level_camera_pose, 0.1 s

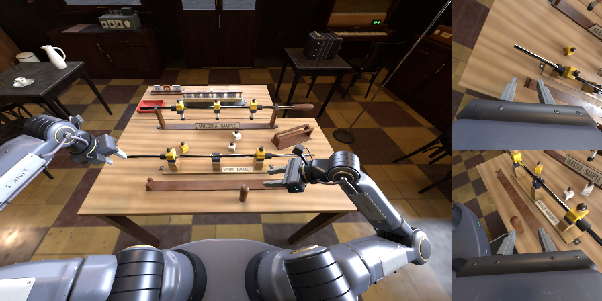R 157 507 298, -67 69 27, 43 6 90, 48. L -400 473 360, 4 93 36, 93 -17 34, 42. Base. Head 0 50. Camera 675, 0 77 64, 100 0 0
R539627325433569527543506590048 L400618340504593536593483534042 B500500500 E500500

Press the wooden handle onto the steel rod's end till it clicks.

R528631322426565516522502597051 L396616337494591540597496522042
